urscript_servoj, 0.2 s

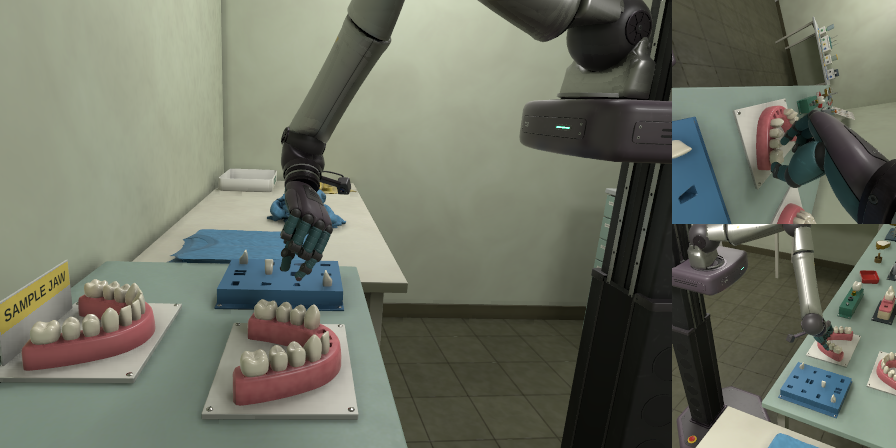R joints -14 78 -36 84 -89 -81 -15, 545 51 101, 38 25 -89, -50 86 3, 17, tips 15 24 124, 15 70 126, 6 43 74, -10 40 66, -21 39 59. Torso joints 917. Base. Camera 529 755 352, -7 -97 -24, -100 6 4
servoj([-0.2479, 1.3577, -0.6348, 1.4739, -1.5551, -1.4075, -0.2668])
rq_move(209)
set_thumb([0.015, 0.024, 0.124])
set_index([0.015, 0.070, 0.126])
set_middle([0.006, 0.043, 0.074])
set_ring([-0.010, 0.040, 0.066])
set_little([-0.021, 0.039, 0.059])
set_torso([0.917])
set_base([0.000, 0.000, 0.0000])

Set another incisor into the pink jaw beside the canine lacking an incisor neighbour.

servoj([-0.1352, 1.3632, -0.6478, 1.4695, -1.4816, -1.3831, -0.2190])
set_ring([-0.010, 0.040, 0.065])
set_little([-0.021, 0.039, 0.060])
